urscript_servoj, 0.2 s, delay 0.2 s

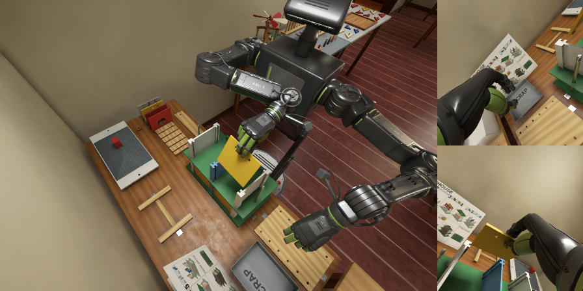R joints 103 -5 -89 108 38 -114 103, 444 105 404, 53 -7 -85, 85 -4 53, 0, tips 15 40 124, 23 54 126, 6 55 125, -10 43 56, -22 41 51. L joints 81 78 -71 103 86 -63 7, 492 372 308, 0 -1 -100, -95 32 -1, 21, tips 15 -29 124, 24 -64 126, 7 -65 125, -10 -41 66, -22 -39 60. Torso joints 456. Base. Camera 760 285 939, -42 -39 -82, -72 70 4
servoj([1.8036, -0.0885, -1.5558, 1.8930, 0.6574, -1.9942, 1.7997]) # right
rq_move(255) # right
set_thumb([0.015, 0.040, 0.124]) # right
set_index([0.023, 0.054, 0.126]) # right
set_middle([0.006, 0.055, 0.125]) # right
set_ring([-0.010, 0.043, 0.056]) # right
set_little([-0.022, 0.041, 0.051]) # right
servoj([1.4064, 1.3563, -1.2396, 1.8043, 1.5048, -1.0943, 0.1301]) # left
rq_move(200) # left
set_thumb([0.015, -0.029, 0.124]) # left
set_index([0.024, -0.064, 0.126]) # left
set_middle([0.007, -0.065, 0.125]) # left
set_ring([-0.010, -0.041, 0.066]) # left
set_little([-0.022, -0.039, 0.060]) # left
set_torso([0.456])
set_base([0.000, 0.000, 0.0000])

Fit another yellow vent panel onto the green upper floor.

servoj([1.7810, -0.0877, -1.6230, 1.9218, 0.5702, -2.0100, 1.8688]) # right
rq_move(254) # right
set_thumb([0.017, 0.054, 0.119]) # right
set_index([0.021, 0.045, 0.122]) # right
set_middle([0.005, 0.048, 0.122]) # right
set_ring([-0.010, 0.043, 0.055]) # right
set_little([-0.021, 0.041, 0.052]) # right
set_thumb([0.015, -0.028, 0.124]) # left
set_index([0.024, -0.065, 0.126]) # left
set_little([-0.021, -0.039, 0.059]) # left
